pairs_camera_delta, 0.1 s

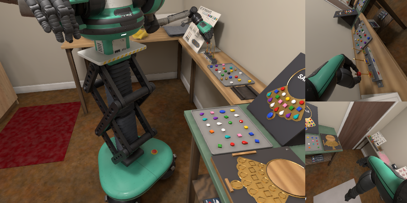R -193 -150 414, 4 83 55, 73 35 -59, 96, tips 15 -12 123, 21 106 124, 4 106 125, -13 107 122, -28 104 102. L 383 -418 1384, 45 68 58, -36 -46 81, 4, tips 14 -33 124, 16 -61 125, 7 -44 69, -10 -41 61, -22 -39 56. Base. Camera 1334, -4 -84 -55

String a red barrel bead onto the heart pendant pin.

R: position x=+0 y=+0 z=+0 | L: position x=+1 y=+23 z=+15 rotation rx=+0.0 ry=+0.0 rz=-0.1 grip=-4 thumb thumb_x=+0 thumb_y=-4 thumb_z=-1 index index_x=+1 index_y=+4 index_z=-2 middle middle_x=+0 middle_y=+0 middle_z=+0 ring ring_x=+0 ring_y=+0 ring_z=+0 little little_x=+0 little_y=+0 little_z=+0 | base forward=+0 left=+0 turn_left=+0.0
